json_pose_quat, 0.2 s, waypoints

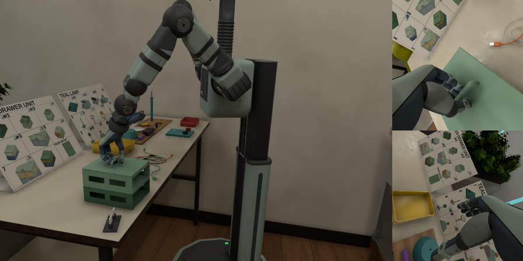R 409 -311 1099, 1 -1 -100, 98 18 1, 81, tips 13 -10 103, 18 89 104, 3 90 105, -11 90 102. L 469 251 933, -23 12 -97, -85 46 26, 11, tips 12 -23 104, 17 -45 103, 4 -48 103, -11 -46 102. Base. Camera 391 1247 1323, -18 -95 -27, -98 17 4
{"right": {"position": [0.409, -0.311, 1.099], "rotation": [0.007, 0.642, 0.767, 0.002], "gripper": 0.081, "thumb": [0.013, -0.010, 0.103], "index": [0.018, 0.089, 0.104], "middle": [0.003, 0.090, 0.105], "ring": [-0.011, 0.090, 0.102]}, "left": {"position": [0.469, 0.251, 0.933], "rotation": [0.069, 0.510, -0.850, -0.112], "gripper": 0.011, "thumb": [0.012, -0.023, 0.104], "index": [0.017, -0.045, 0.103], "middle": [0.004, -0.048, 0.103], "ring": [-0.011, -0.046, 0.102]}, "base": [0.000, 0.000, 0.000]}

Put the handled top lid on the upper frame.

{"right": {"position": [0.409, -0.311, 1.098], "rotation": [0.007, 0.642, 0.767, 0.001]}, "left": {"position": [0.469, 0.251, 0.931], "rotation": [0.070, 0.510, -0.850, -0.112], "gripper": 0.035, "thumb": [0.012, -0.018, 0.104], "index": [0.018, -0.068, 0.104], "middle": [0.004, -0.065, 0.105], "ring": [-0.011, -0.059, 0.103]}}
